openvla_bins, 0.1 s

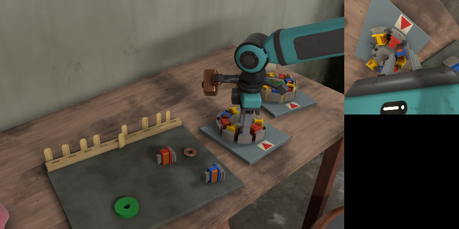R 207 29 1076, 0 82 57, -3 57 -82, 37. Camera 710, 0 -82 -57

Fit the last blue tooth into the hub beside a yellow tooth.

123 127 118 128 139 136 86
